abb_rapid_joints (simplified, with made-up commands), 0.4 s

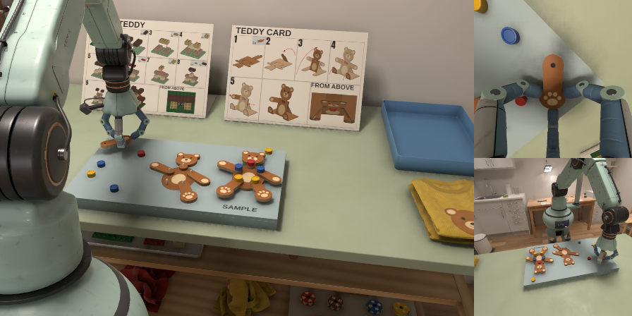R joints -7 49 81 -1 43 -1, 562 72 54, -1 0 -100, 99 14 -1, 36, tips 0 -27 132, 22 13 132, -22 13 132. Torso joints 275. Base. Camera -500 -330 657, 86 8 -51, 10 -99 1
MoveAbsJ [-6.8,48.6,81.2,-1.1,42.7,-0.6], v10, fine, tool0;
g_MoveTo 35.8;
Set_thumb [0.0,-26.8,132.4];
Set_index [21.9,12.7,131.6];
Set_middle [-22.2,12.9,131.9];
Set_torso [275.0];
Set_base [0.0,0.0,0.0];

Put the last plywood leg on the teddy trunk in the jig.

MoveAbsJ [-4.9,42.8,92.2,-0.3,37.4,25.9], v150, fine, tool0;
g_MoveTo 21.3;
Set_thumb [0.0,-24.1,131.4];
Set_index [18.5,10.3,130.1];
Set_middle [-19.6,11.9,130.8];
Set_base [-0.2,0.2,0.0];
